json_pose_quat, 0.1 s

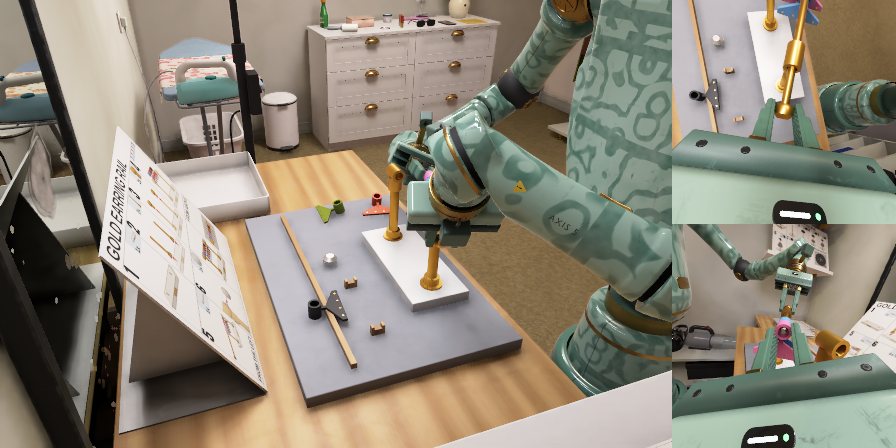R 318 -236 1007, 32 93 18, 83 -36 42, 20. L 402 -40 1015, -23 -52 -82, -91 41 0, 24. Base. Camera 732 465 1387, -28 -81 -51, -94 34 -2
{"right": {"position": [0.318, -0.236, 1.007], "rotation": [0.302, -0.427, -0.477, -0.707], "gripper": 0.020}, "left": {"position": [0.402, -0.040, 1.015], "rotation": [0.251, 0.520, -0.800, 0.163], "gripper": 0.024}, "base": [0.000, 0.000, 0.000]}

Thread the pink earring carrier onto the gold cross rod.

{"right": {"position": [0.323, -0.225, 1.007], "rotation": [0.301, -0.427, -0.477, -0.707], "gripper": 0.014}, "left": {"rotation": [0.252, 0.520, -0.799, 0.163], "gripper": 0.015}}
